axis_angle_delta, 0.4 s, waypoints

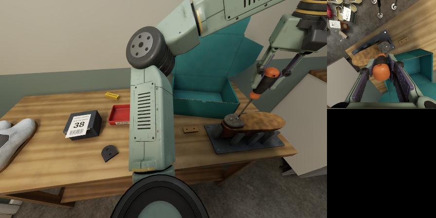R 508 -317 311, 2 -2 -100, 47 88 -1, 32. Base. Head -4 46. Camera 236 -6 499, 69 -5 -72, -7 -100 0

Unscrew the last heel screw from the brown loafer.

position: 0.0 0.0 0.0; rotation: 0.00 -0.02 -1.00 7.0; gripper: 2.3
base: 0.0 0.0 0.0
head: -0.2 -0.1
